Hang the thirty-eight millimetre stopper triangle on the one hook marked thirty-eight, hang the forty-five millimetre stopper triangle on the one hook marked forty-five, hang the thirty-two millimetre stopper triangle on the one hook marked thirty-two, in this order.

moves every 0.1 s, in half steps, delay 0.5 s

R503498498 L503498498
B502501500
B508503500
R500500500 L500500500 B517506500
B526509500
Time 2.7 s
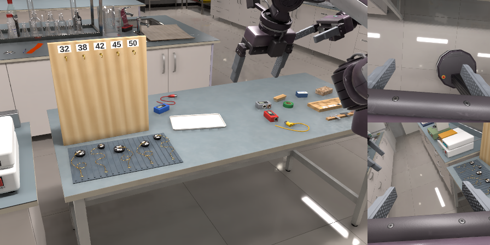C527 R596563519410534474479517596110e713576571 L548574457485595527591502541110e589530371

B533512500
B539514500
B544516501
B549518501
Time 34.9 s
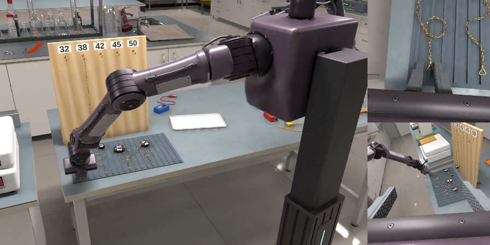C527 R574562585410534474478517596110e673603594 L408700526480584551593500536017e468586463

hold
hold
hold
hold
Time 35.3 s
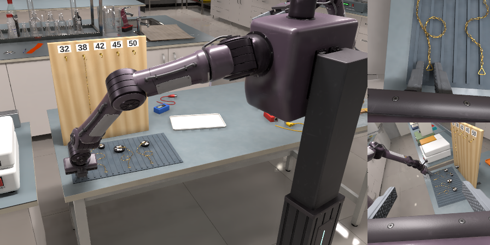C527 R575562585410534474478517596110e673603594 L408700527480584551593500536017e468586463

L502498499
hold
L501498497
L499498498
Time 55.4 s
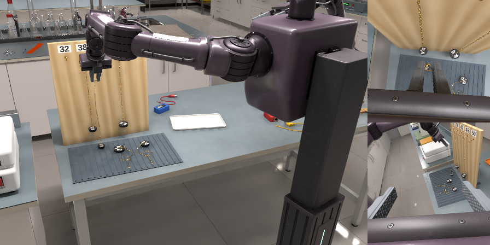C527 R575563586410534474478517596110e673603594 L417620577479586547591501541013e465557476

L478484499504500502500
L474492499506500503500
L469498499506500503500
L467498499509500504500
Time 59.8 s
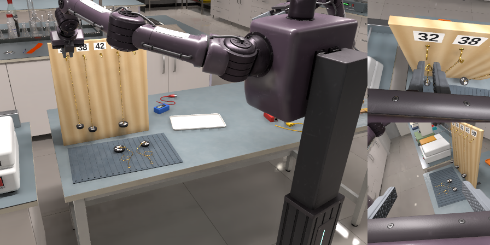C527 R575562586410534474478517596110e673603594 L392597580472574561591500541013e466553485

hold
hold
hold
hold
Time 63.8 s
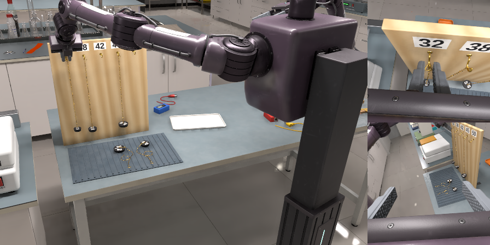C527 R575562585410534474478517596110e673603594 L388602584472574561591501541013e467554494

hold
hold
hold
hold
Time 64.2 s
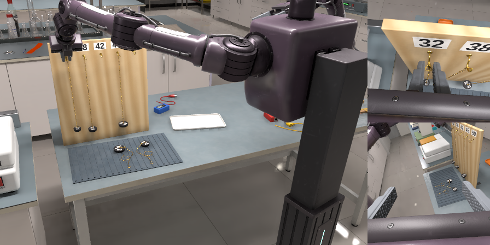C527 R575562586410534474478517596110e673603594 L388602585472574561591501541013e467554494

hold
hold
hold
hold
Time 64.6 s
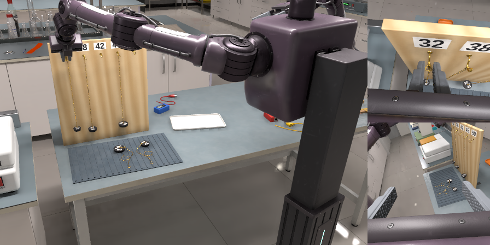C527 R575562586410534474478517596110e673603594 L388602585472574561591501541013e467554494

hold
hold
hold
hold
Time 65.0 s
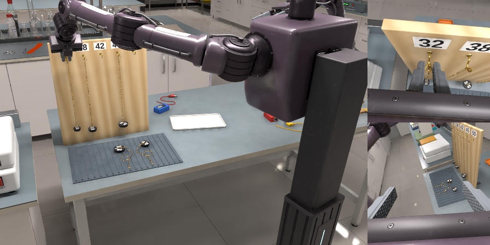C527 R575562586410534474478517596110e673603594 L388602585472574561591501541013e467554494

hold
hold
hold
hold
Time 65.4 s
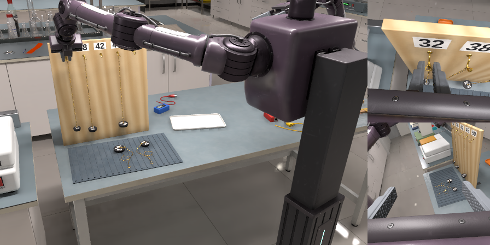C527 R575562586410534474478517596110e673603594 L388602585472574561591501541013e467554494

hold
hold
hold
hold
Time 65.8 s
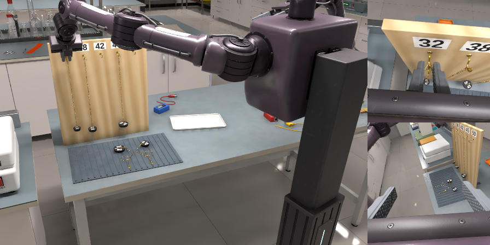C527 R575562586410534474478517596110e673603594 L388602585472574561591501541013e467554494

hold
hold
hold
hold
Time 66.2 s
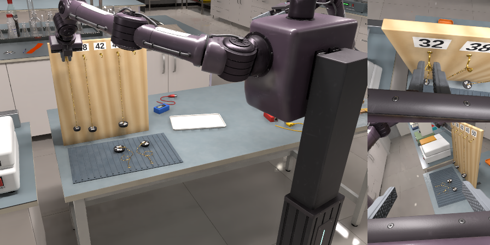C527 R575562586410534474478517596110e673603594 L388602585472574561591501541013e467554494

hold
hold
hold
hold
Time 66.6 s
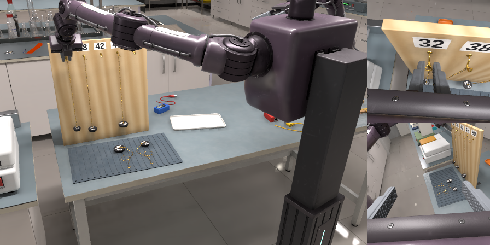C527 R575562586410534474478517596110e673603594 L388602585472574561591501541013e467554494

hold
hold
hold
hold
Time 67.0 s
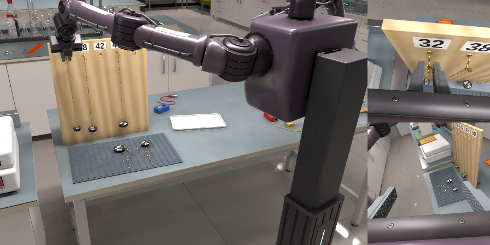C527 R575562586410534474478517596110e673603594 L388602585472574561591501541013e467554494

hold
hold
L503498498500500500514
hold
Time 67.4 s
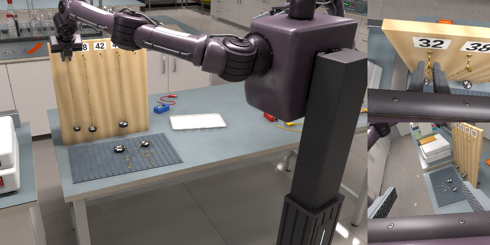C527 R575562586410534474478517596110e673603594 L388602585472574561591501541013e467554494

hold
hold
L506500494
L507500489
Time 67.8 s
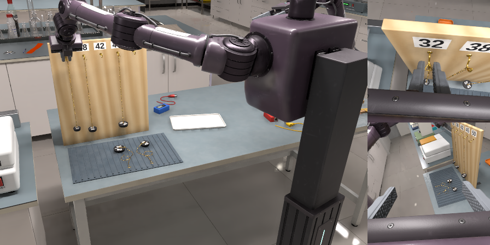C527 R575562586410534474478517596110e673603594 L388602585472574561591501541013e467554494

L511496480
L518490464
L525482448502500499540
L531470438502500499540
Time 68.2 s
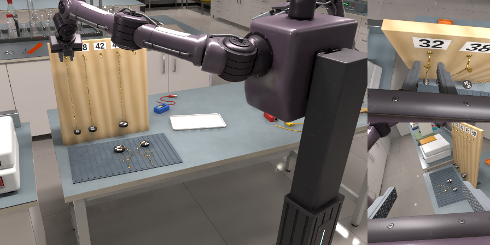C527 R575562586410534474478517596110e673603594 L388602585473574561591501541027e467554495

L531458435500500500540
L531452435500500500540
L530448441500500500540e508486447
L526452450
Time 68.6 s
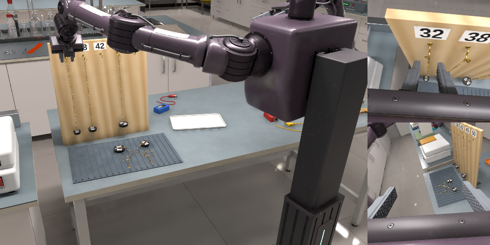C527 R575563586410534474478517596110e673603594 L391601579472574561591501541027e466554487

L522460462
L514474473
L507484484
L506492494
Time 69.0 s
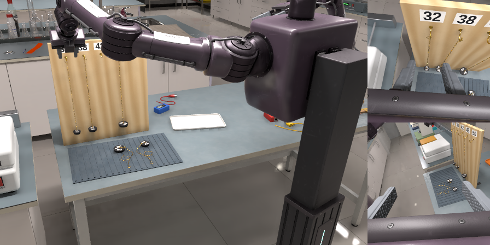C527 R575562585410534474478517596110e673603594 L397592565472574562591500541051e466554469

L503496498
hold
hold
hold
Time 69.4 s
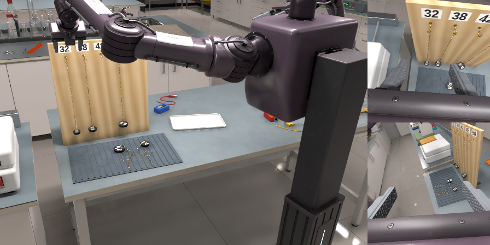C527 R575562585410534474478517596110e673603594 L401585557472574561591500541069e468553461

hold
hold
hold
hold
